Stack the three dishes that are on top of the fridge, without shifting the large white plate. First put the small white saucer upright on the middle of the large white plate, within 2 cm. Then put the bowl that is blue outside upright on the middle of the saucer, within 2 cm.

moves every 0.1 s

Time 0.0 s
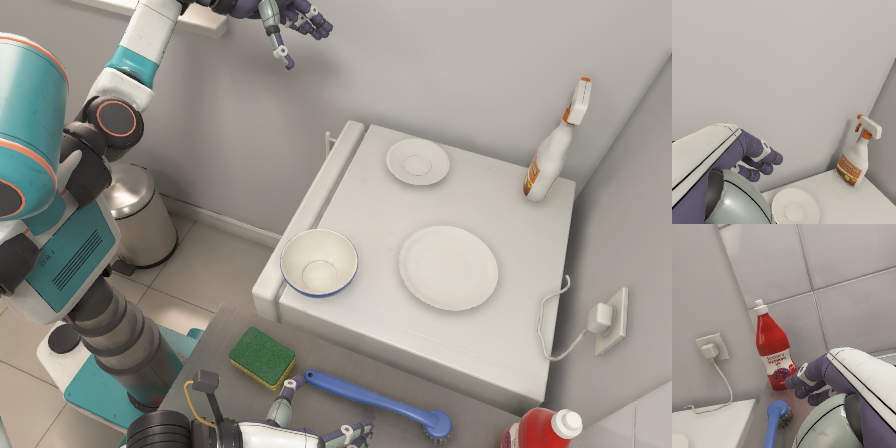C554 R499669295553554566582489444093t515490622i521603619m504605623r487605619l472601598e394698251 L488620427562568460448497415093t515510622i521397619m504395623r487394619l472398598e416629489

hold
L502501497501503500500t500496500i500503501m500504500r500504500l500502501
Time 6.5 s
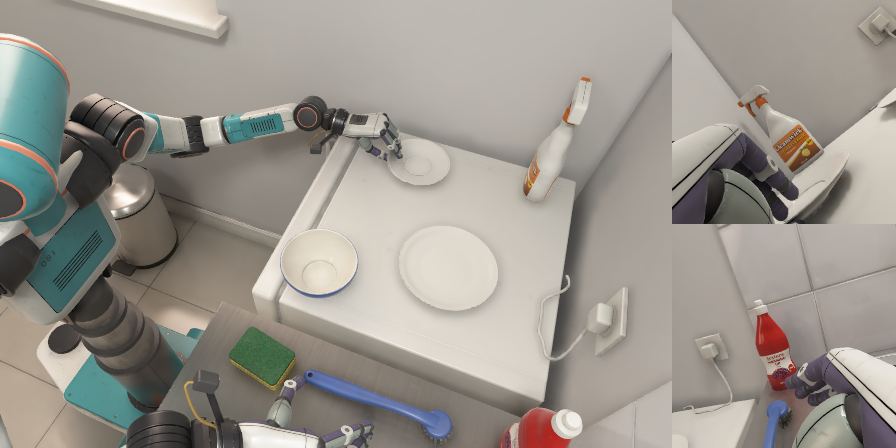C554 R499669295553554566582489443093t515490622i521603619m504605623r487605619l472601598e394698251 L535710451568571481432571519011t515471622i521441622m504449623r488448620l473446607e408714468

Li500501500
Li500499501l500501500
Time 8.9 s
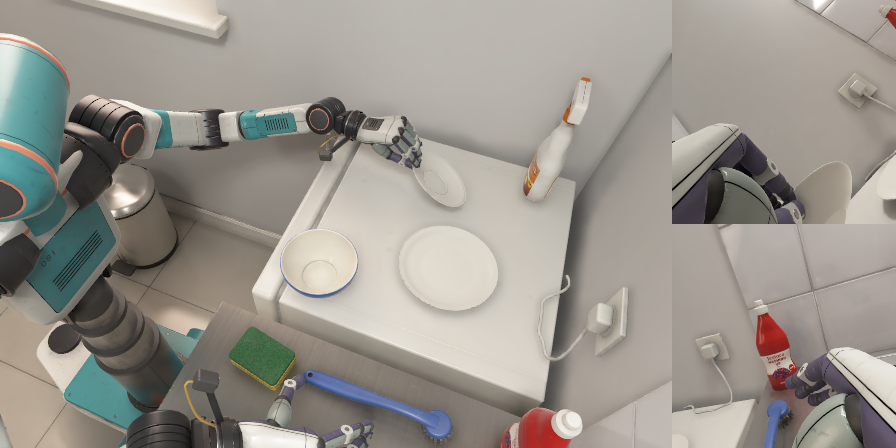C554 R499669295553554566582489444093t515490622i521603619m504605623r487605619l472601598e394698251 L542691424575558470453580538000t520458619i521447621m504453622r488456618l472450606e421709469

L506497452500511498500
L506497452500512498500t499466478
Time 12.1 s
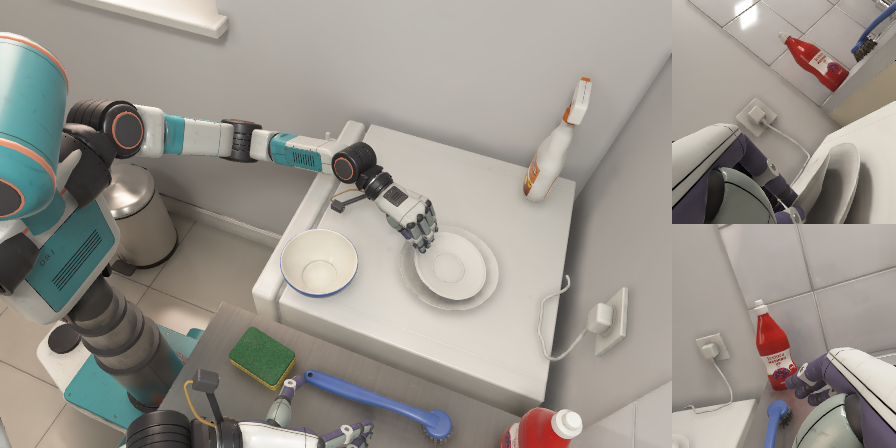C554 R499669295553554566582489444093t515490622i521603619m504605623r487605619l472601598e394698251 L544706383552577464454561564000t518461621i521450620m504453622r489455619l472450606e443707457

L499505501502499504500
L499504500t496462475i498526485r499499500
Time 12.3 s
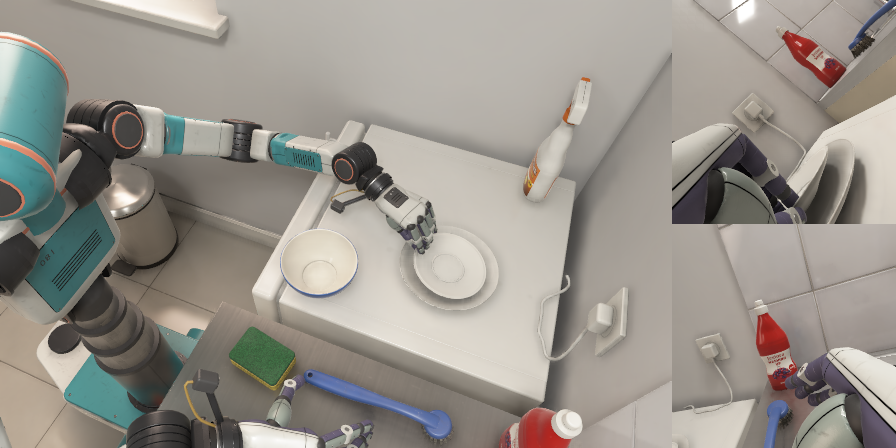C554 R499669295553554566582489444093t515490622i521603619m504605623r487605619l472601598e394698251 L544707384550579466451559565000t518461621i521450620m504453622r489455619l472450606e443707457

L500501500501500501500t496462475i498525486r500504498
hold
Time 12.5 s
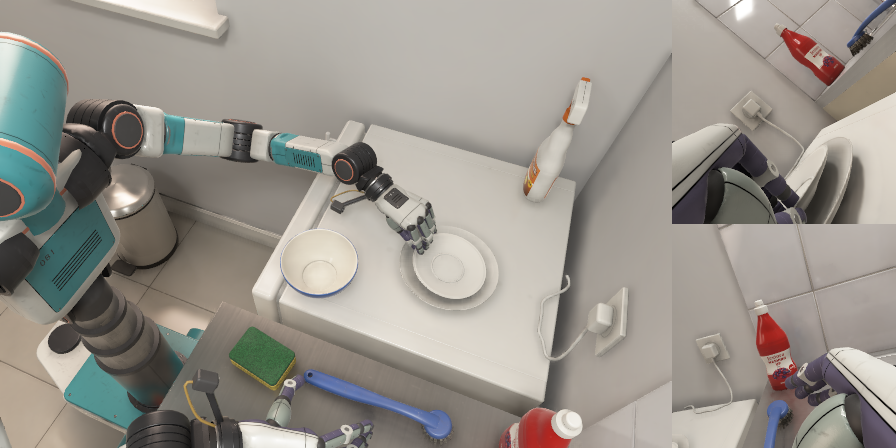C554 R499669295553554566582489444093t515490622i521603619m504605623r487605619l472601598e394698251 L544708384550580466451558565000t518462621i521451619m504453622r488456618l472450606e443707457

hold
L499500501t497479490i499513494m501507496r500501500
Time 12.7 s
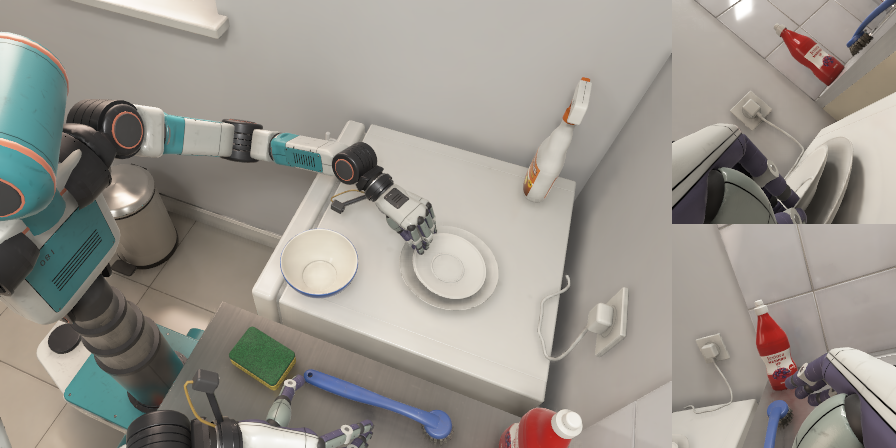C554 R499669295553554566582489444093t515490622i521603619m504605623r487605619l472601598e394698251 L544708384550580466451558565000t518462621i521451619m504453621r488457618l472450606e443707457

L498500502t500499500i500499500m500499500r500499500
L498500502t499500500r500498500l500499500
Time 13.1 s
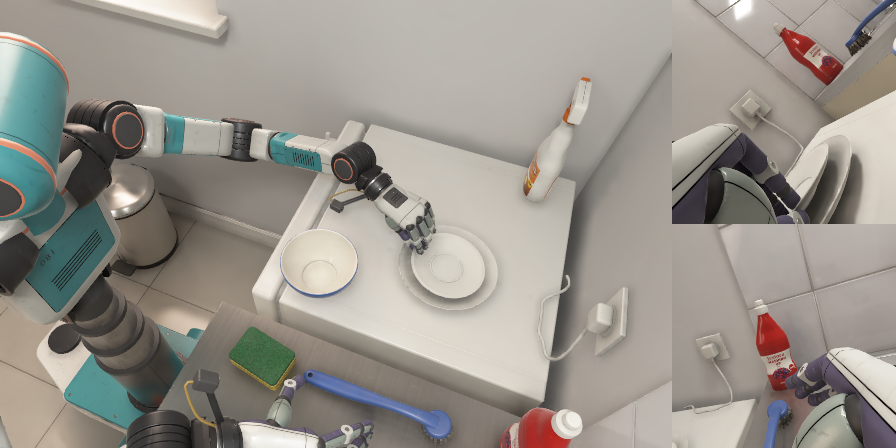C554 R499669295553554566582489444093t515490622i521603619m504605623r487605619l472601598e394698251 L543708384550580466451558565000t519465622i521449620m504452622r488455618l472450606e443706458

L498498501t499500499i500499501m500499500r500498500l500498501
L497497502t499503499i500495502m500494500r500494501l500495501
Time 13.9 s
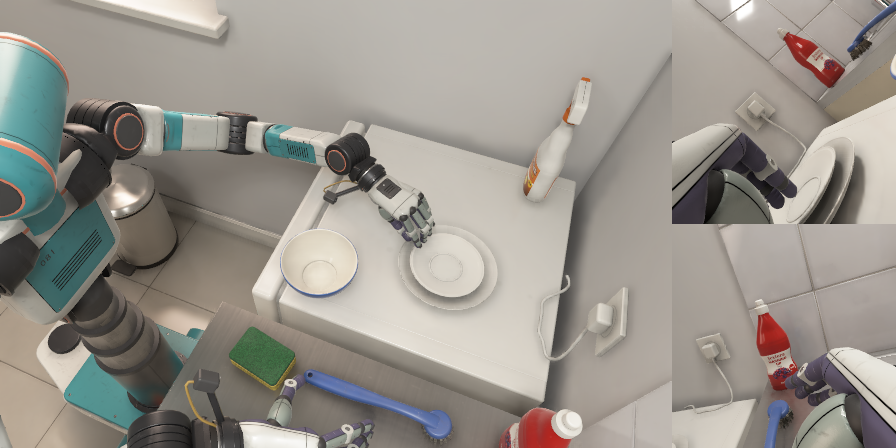C554 R499669295552554566582489444093t515490622i521603619m504605623r487605619l472601598e394698252 L540705388550580466451558565022t514474621i520436623m504436623r488436619l472435608e440705462

Lt501496500l500499500
Lt501497500
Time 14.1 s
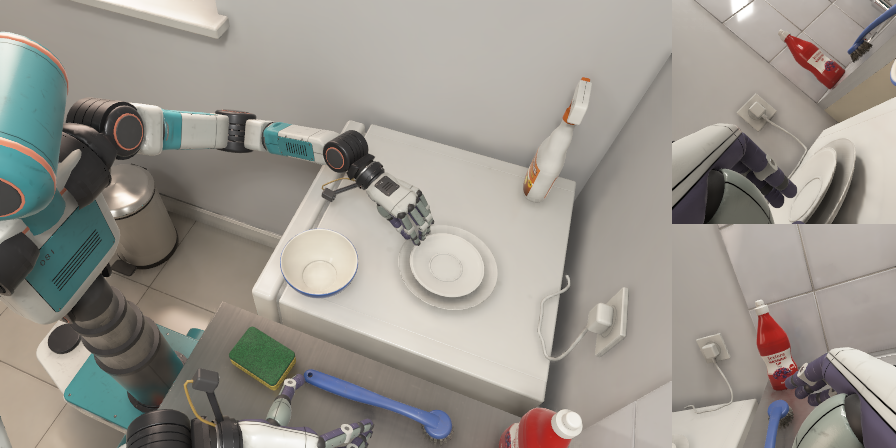C554 R499669295552554566582489444093t515490622i521603619m504605623r487605619l472601598e394698251 L539704389550580466451558565020t515471622i520436623m504436623r488436619l472433608e439704463

hold
L500499499
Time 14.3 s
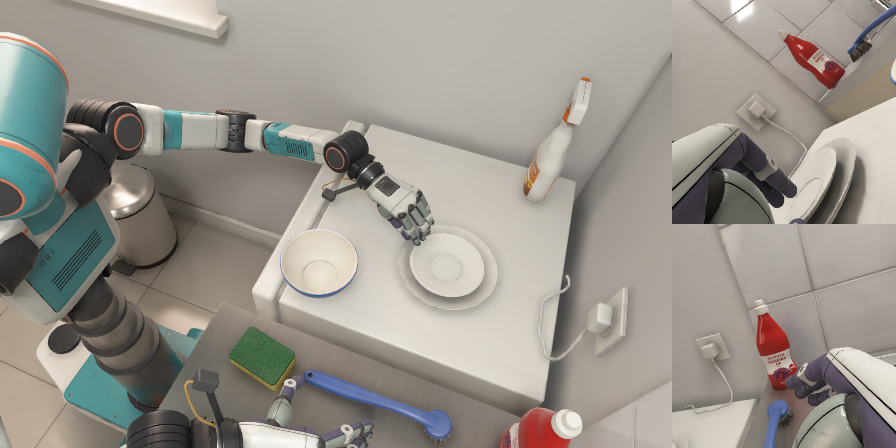C554 R499669295553554566582489444093t515490622i521603619m504605623r487605619l472601598e394698251 L539704389550580466451558565019t515470622i520436623m504436623r488436619l472434608e440704463

hold
L497494501499501500500t500503500i501496500m500496500r500496500l500496500
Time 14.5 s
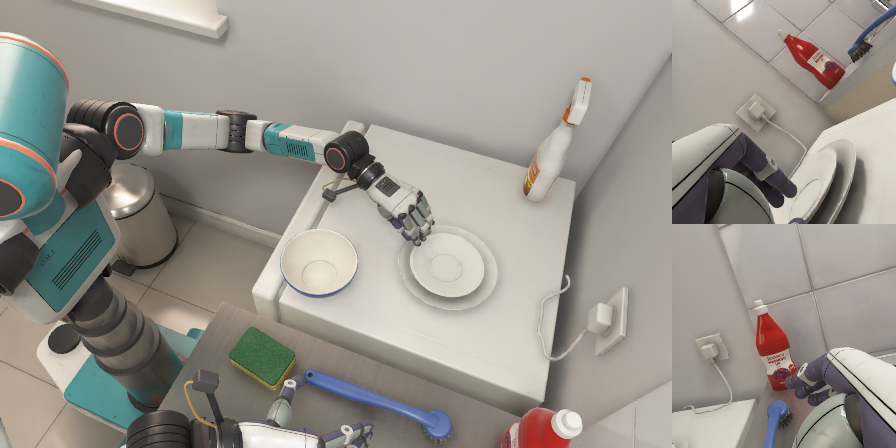C554 R499669295553554566582489444093t515490622i521603619m504605623r487605619l472601598e394698251 L540704388550580466451558565018t515469622i520436623m504436623r488436619l472434608e440704463

L492484506497502501500t500507500i501492500m500493500r500492500l500492500
L484474509495503501500t500507500i500493500m500493500
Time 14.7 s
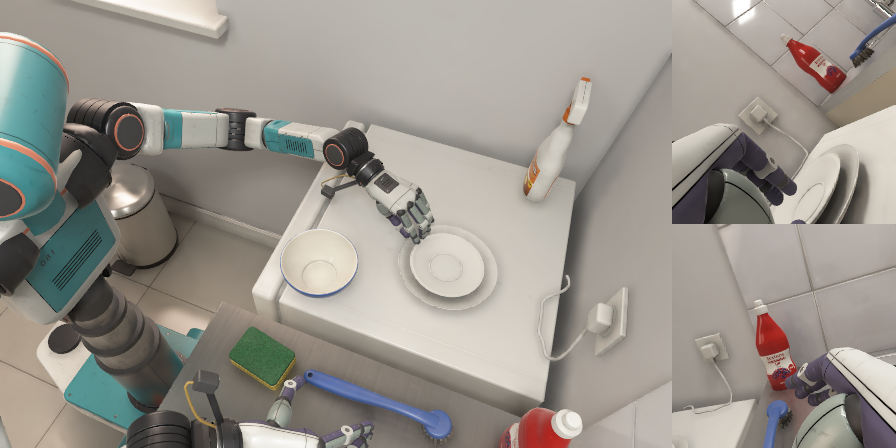C554 R499669295553554566582489444093t515490622i521603619m504605623r487605619l472601598e394698251 L538701389549579464452559565025t515472622i521432623m504432623r487432619l472430608e439703464

L473469509493505501500
L462474507493507501500
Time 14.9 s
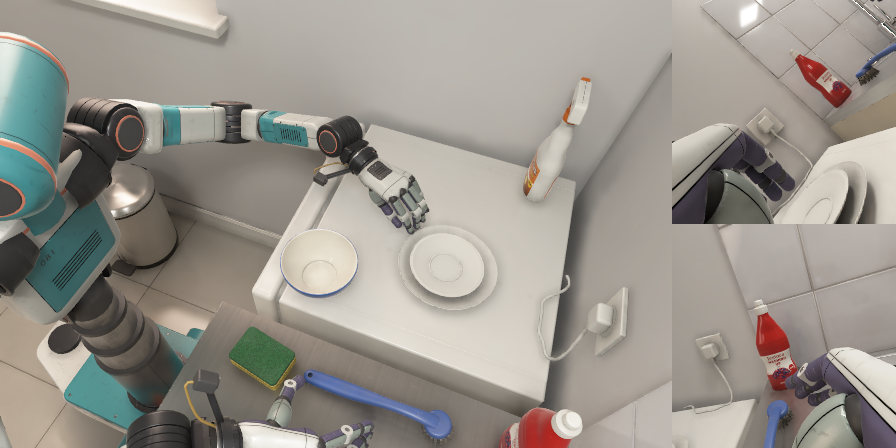C554 R499669295553554566582489444093t515490622i521603619m504605623r487605619l472601598e394698251 L532695391547578458453562563033t515476622i521429623m504428623r487428619l472426608e436700469

L453483505495508501500
L448492504496509501500e466507513
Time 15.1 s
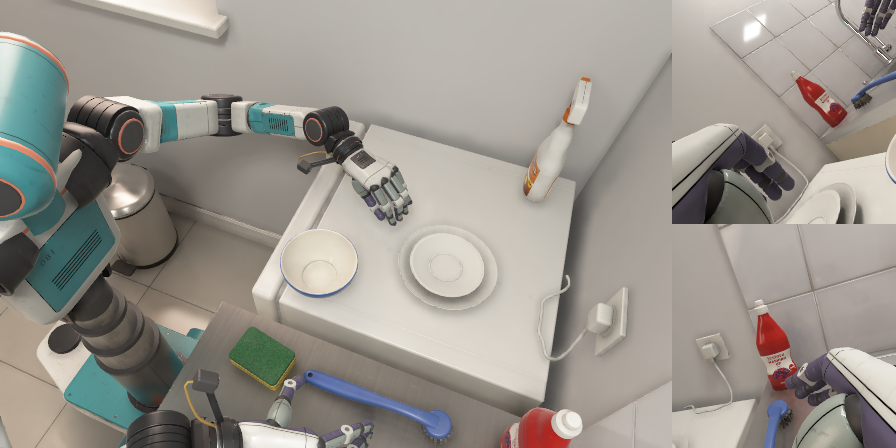C554 R499669295552554566582489444093t515490622i521603619m504605623r487605619l472601598e394698251 L522691392544576453457564563034t515477622i521428623m504428623r487428619l472426608e430700473

L447495503496509501500e463513507
L447497503496509501500e462515502
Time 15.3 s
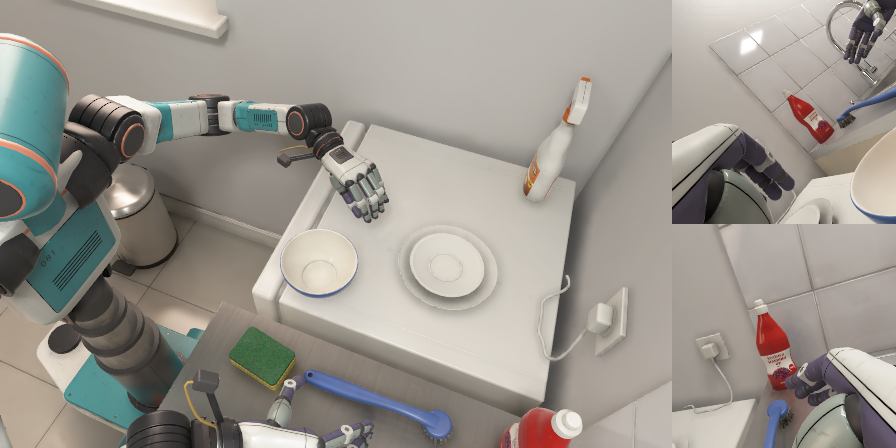C554 R499669295552554566582489444093t515490622i521603619m504605623r487605619l472601598e394698251 L511690392540575447461566564034t515477622i521428623m504428623r487428619l472426608e422703474

R500499500 L447496503496510501500
L449497503496510501500
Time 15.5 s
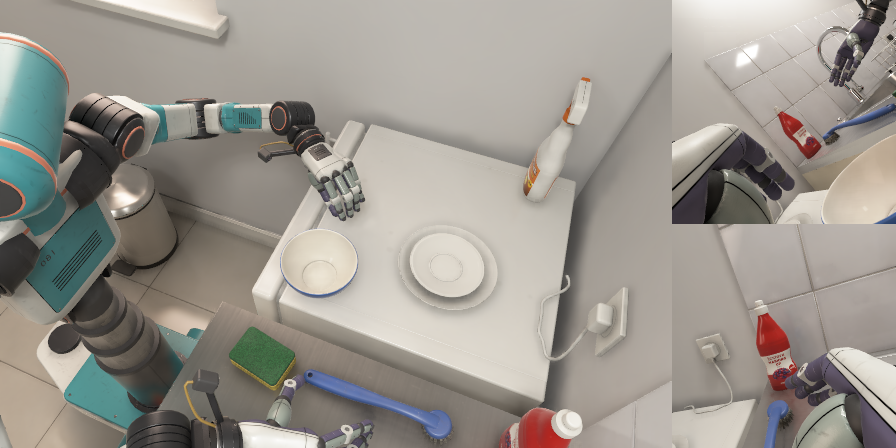C554 R499669295552554566582489444093t515490622i521603619m504605623r487605619l472601598e394698251 L499689392536573443465568565034t515477622i521428623m504428623r487428619l472426608e413706474

L452497502496509501500
L459498502497507501500
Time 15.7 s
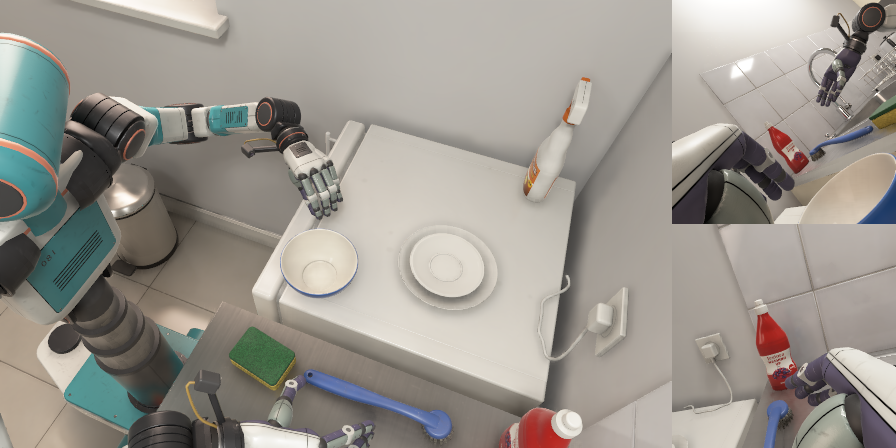C554 R499669295552554566582489444093t515490622i521603619m504605623r487605619l472601598e394698251 L488688392532572438469570565034t515477622i521428623m504428623r487428619l472426608e405709473

L470498502498505501500
R501500500 L483499501499504501500
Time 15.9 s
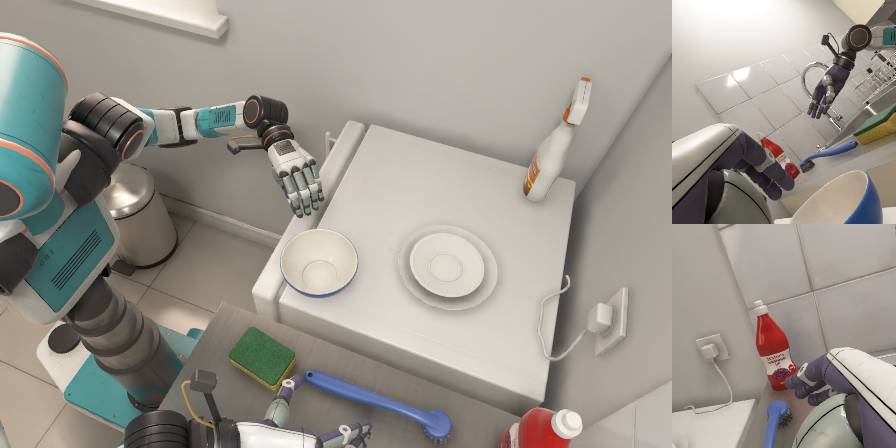C554 R499668295553554566582489443093t515490622i521603619m504605623r487605619l472601598e393698251 L481687392529571436471570565034t515477622i521428623m504428623r487428619l472426608e400711472

hold
L499500500500500500500
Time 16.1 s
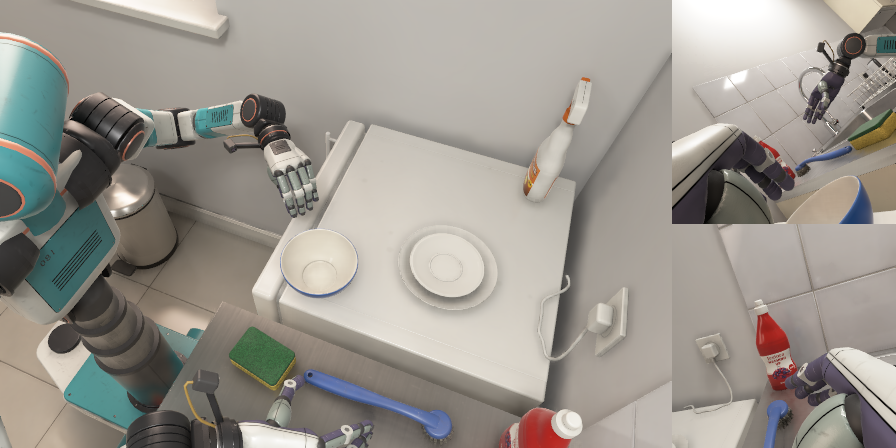C554 R499669295552554566582489444093t515490622i521603619m504605623r487605619l472601598e394698251 L479687392528571435472571565034t515477622i521428623m504428623r487428619l472426608e399711471

R500500500 L500500500
R500500500
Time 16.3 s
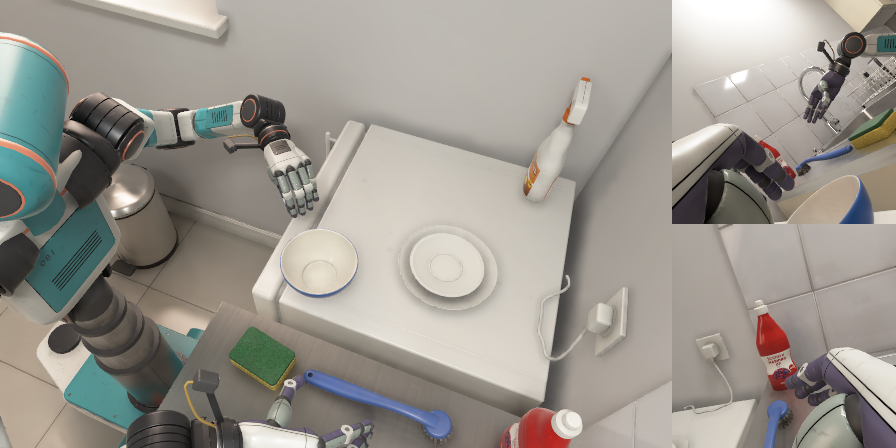C554 R499669295553554566582489444093t515490622i521603619m504605623r487605619l472601598e394698251 L480687392528571435472571565034t515477622i521428623m504428623r487428619l472426608e399711471

L500505498
L502515494
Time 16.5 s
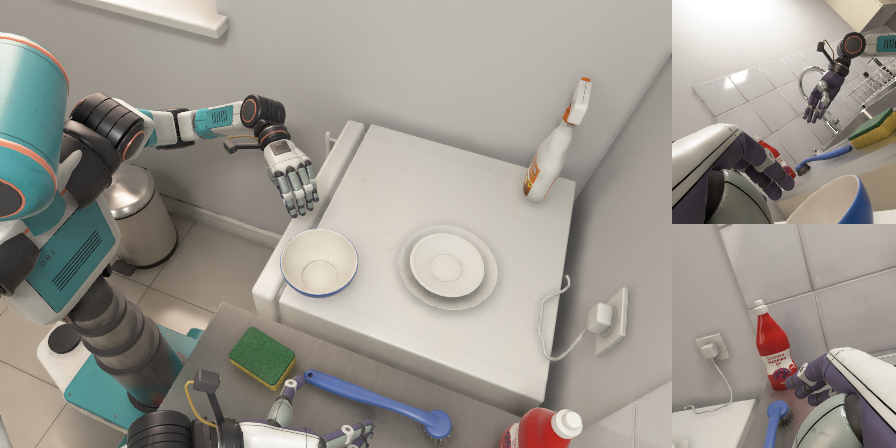C554 R499669295552554566582489444093t515490622i521603619m504605623r487605619l472601598e394698252 L480688392528571435472571565034t515477622i521428623m504428623r487428619l472426608e399711471

L504521491
L504523490
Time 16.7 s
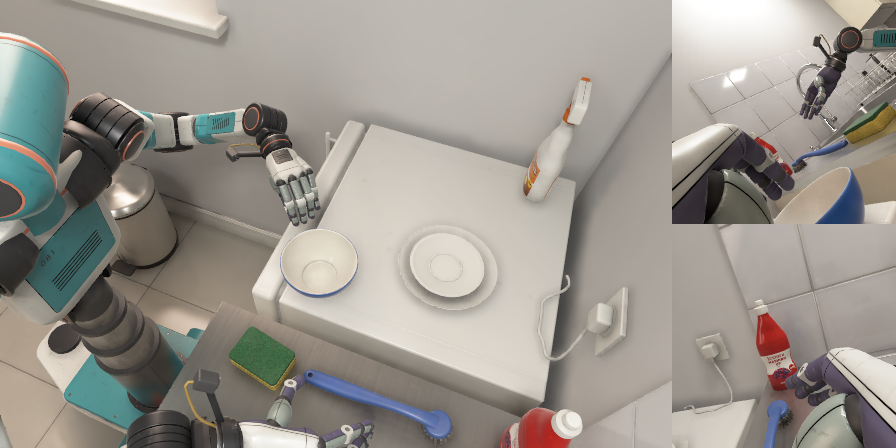C554 R499669295553554566582489444093t515490622i521603619m504605623r487605619l472601598e394698251 L481693390528571435472571565034t515477622i521428623m504428623r487428619l472426608e398713469

L504521492
L503517493
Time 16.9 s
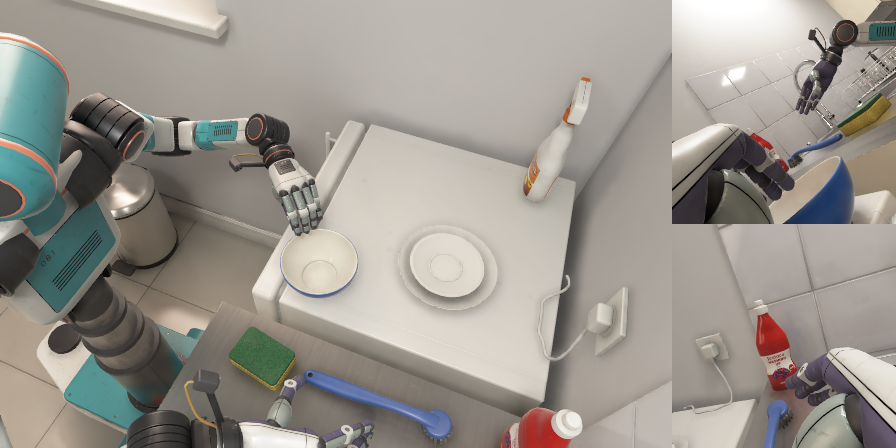C554 R499669295553554566582489444093t515490622i521603619m504605623r487605619l472601598e394698251 L481698388528571435472571565034t515477622i521428623m504428623r487428619l472426608e398715468

L502514494
L502513494
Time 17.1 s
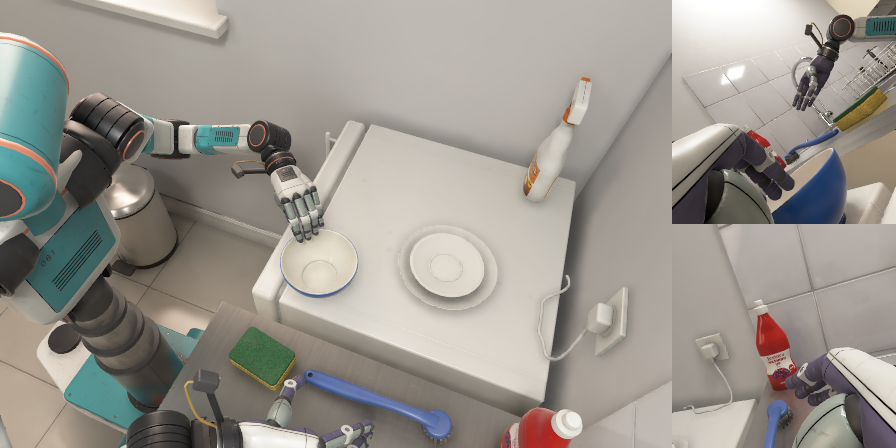C554 R499669295553554566582489444093t515490622i521603619m504605623r487605619l472601598e394698251 L482701387528571435472571565034t515477622i521428623m504428623r487428619l472426608e397716466

L501510496
hold
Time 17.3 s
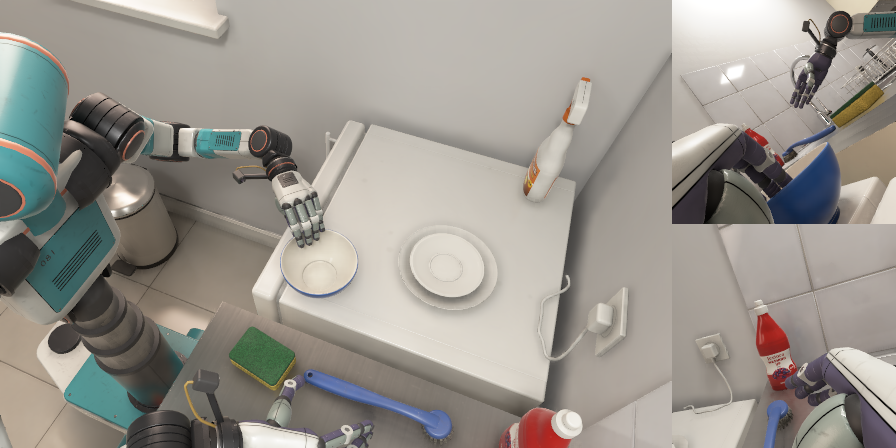C554 R499669295553554566582489444093t515490622i521603619m504605623r487605619l472601598e394698251 L483704386528571435472571565034t515477622i521428623m504428623r487428619l472426608e397717465

L500501500
hold
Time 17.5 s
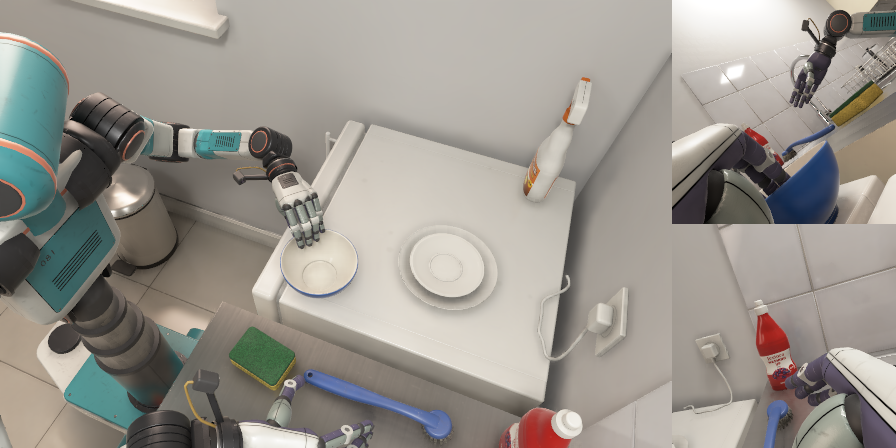C554 R499669295553554566582489444093t515490622i521603619m504605623r487605619l472601598e394698251 L483704386528571435472571565034t515477622i521428623m504428623r487428619l472426608e397717465

hold
Lt500497500i500505500m500503500r500502500l500502500
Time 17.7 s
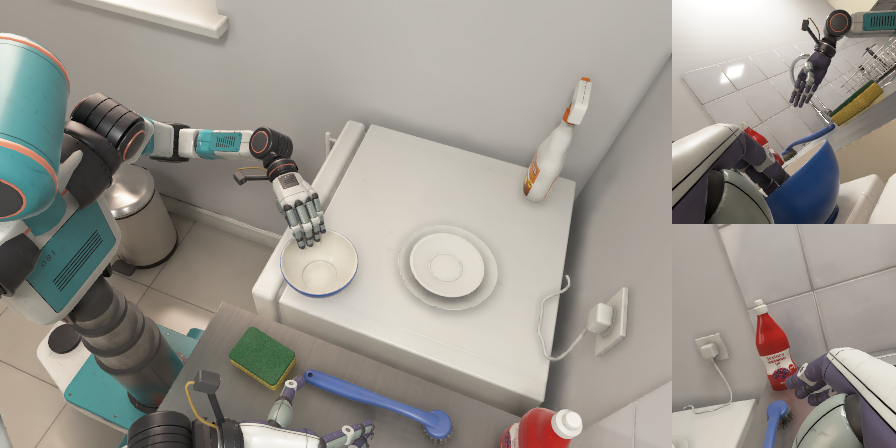C554 R499669295552554566582489444093t515490622i521603619m504605623r487605619l472601598e394698251 L483704386528571435472570565034t515477622i521428623m504428623r487428619l472426608e397717465

Lt500495500i500506500m500505500r500504500l500504500
Li500507500m500505500l500504500
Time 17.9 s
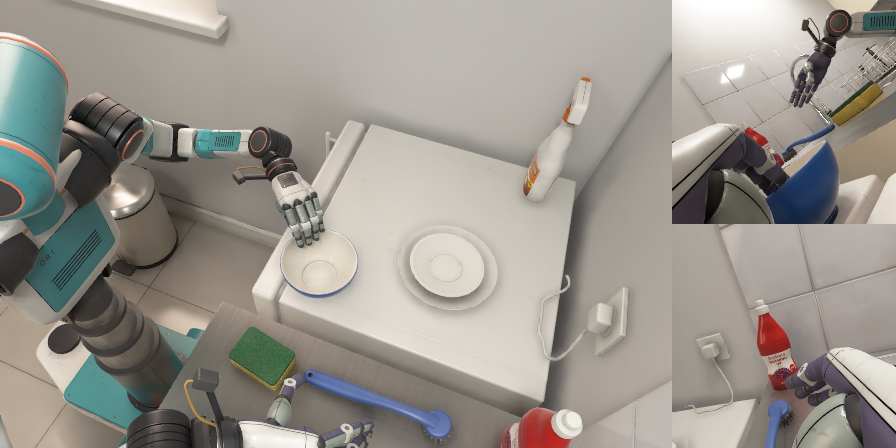C554 R499669295552554566582489444093t515490622i521603619m504605623r487605619l472601598e394698252 L482704386529571435472571565028t515474622i521432623m504431623r488430619l472428608e397717465

Lt500496500i500506499m500505500r500504500l500505500
Lt500496500m500505500r500504500l500505500
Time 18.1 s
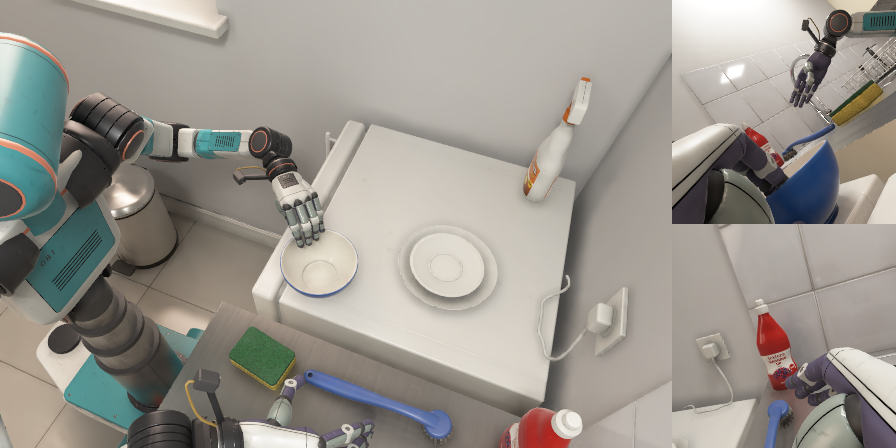C554 R499669295552554566582489444093t515490622i521603619m504605623r487605619l472601598e394698252 L483704386528571435472571565023t515472622i521435623m504434623r488432619l472431608e397717465

Li500501500m500505500r500504500l500505500
Lt500496500i500498500m500505500r500504500l501500500
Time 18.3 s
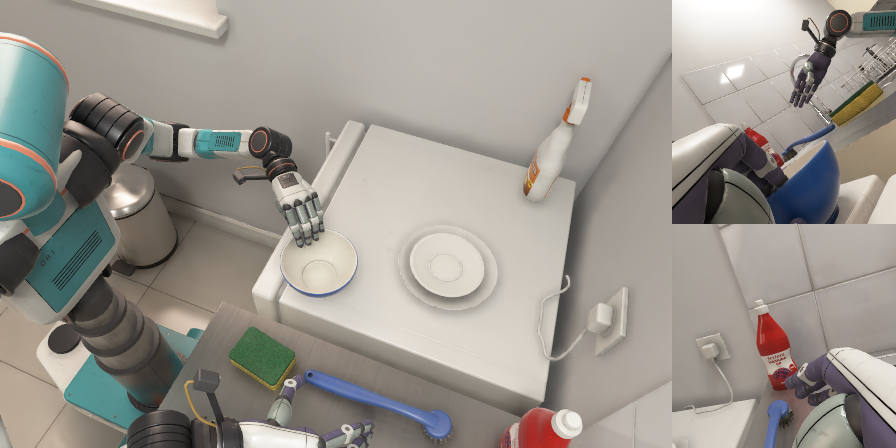C554 R499669295552554566582489444093t515490622i521603619m504605623r487605619l472601598e394698251 L483704386528571435472571565018t515469622i521437623m504437623r488435619l472433608e397717465

Lt500496500m500505500r500504500
L500500500t500496500m500505500r500504500l500499500
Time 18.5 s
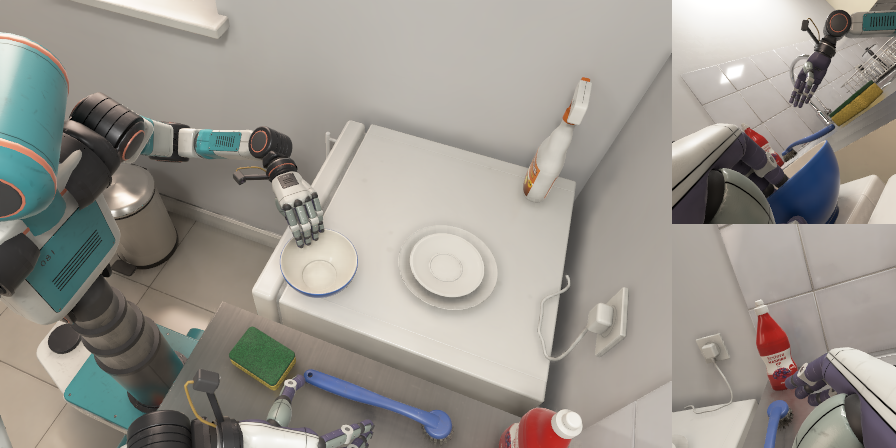C554 R499669295552554566582489444093t515490622i521603619m504605623r487605619l472601598e394698251 L483704386528571436472570565015t515468622i521435623m504440623r488437619l473432608e397717465

Lt500501500i500499500m500505500r500504500
Li500498500m500505500r500504500
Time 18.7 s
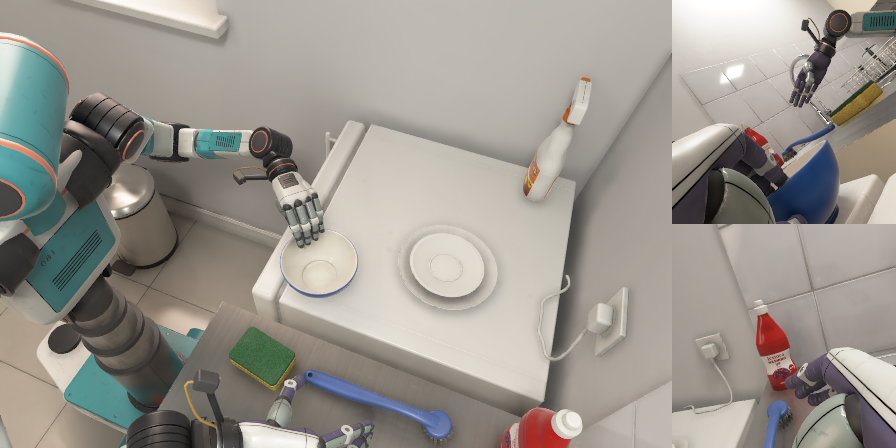C554 R499669295553554566582489444093t515490622i521603619m504605623r487605619l472601598e394698251 L483704386528571435472570565013t515467622i521435623m504443623r488440619l473432608e397717465

Lm500505500r500504500
Lt501490497i500503500m500502499
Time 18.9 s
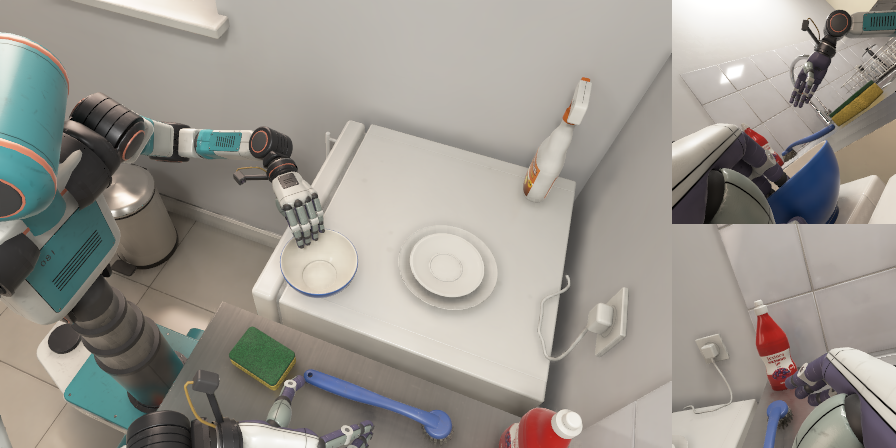C554 R499669295553554566582489444093t515490622i521603619m504605623r487605619l472601598e394698251 L483704386528571435472571565014t515468622i521433623m504446624r487442619l472432608e397717465

Lt503472488i500514497m500506496r500503499l500501500
Lt506459476i499523493m501511493r501506498l500502500
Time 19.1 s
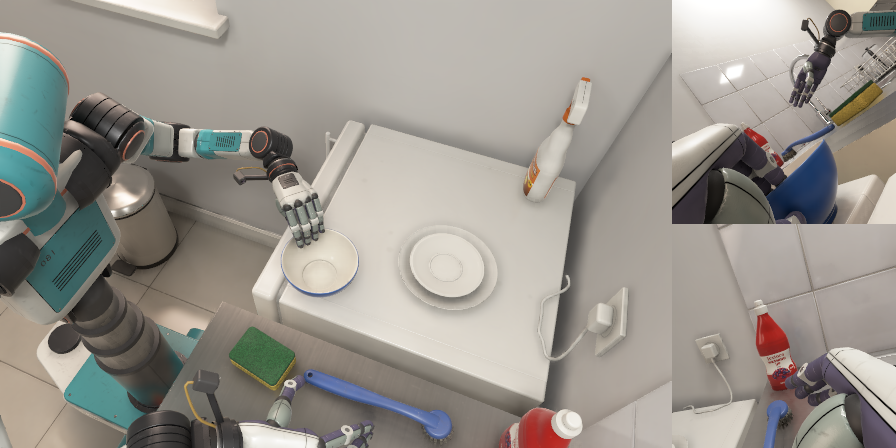C554 R499669295553554566582489444093t515490622i521603619m504605623r487605619l472601598e394698251 L483704386528571435472570565006t516464621i521438622m504446622r487442619l472432608e397717465

Lt506459473i499523491m501514492r501508497l500503500
L499493500t505462476i500519493l500504500
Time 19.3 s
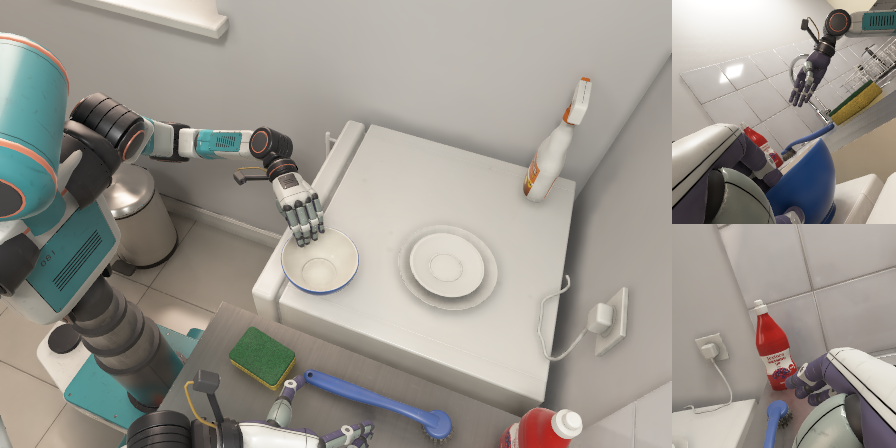C554 R499669295553554566582489444093t515490622i521603619m504605623r487605619l472601598e394698251 L483704386528571436472570565001t517461620i518442621m504448621r488446618l472434608e397717465

L500484500t503468481i501515495m500510495l500504500
L503474500t504467480r500503499l500504500
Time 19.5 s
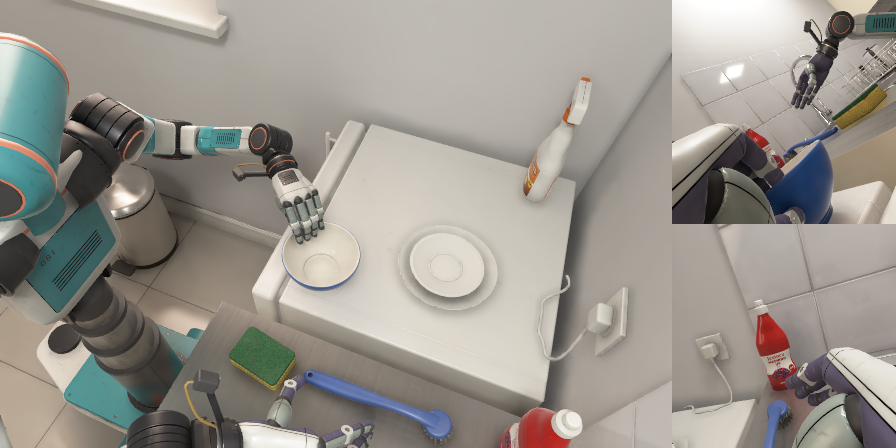C554 R499669295553554566582489444093t515490622i521603619m504605623r487605619l472601598e394698251 L483700386528571436471570565001t517461620i520441621m504449621r488446618l472436608e399716467

L508465501499499500500t505463475i499517493m501510494l500504500
L520467501499497499500t505462474i500521492m501511494r501503499l500505499e530486511
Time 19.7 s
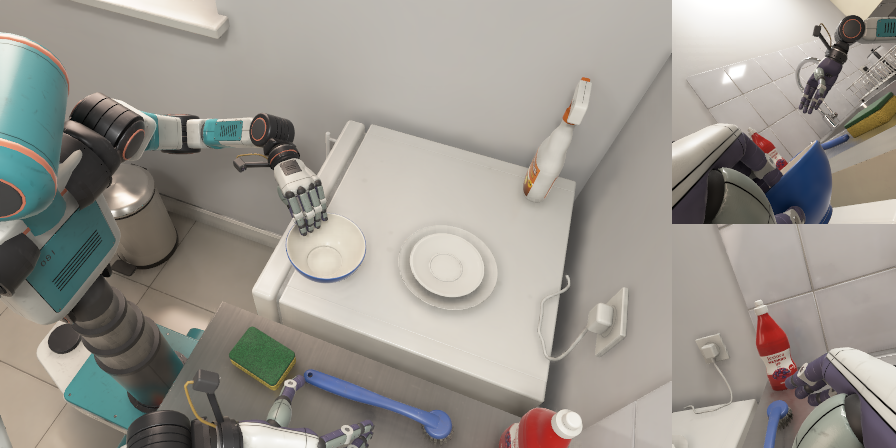C554 R499669295553554566582489444093t515490622i521603619m504605623r487605619l472601598e394698251 L486692386529571436471570565000t517461620i518441621m502449621r488447618l472438608e404713469

L535478500499495499500t504462474r501503499l501505499
L547489499499494499500
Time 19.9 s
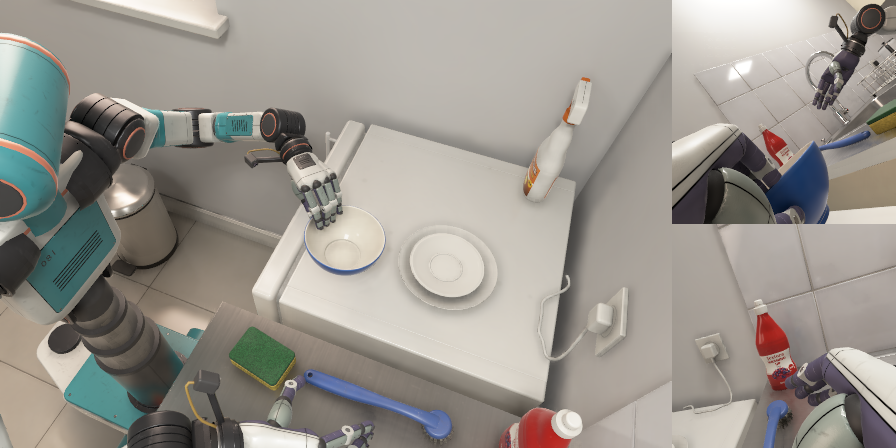C554 R499669294553554566582489443093t515490622i521603619m504605623r487605619l472601598e394698251 L495689386531571437468570564000t517461620i518441621m502450621r488448618l473441607e412710471

L551494499499493499500i502520492l500498500
L552498500499493499500
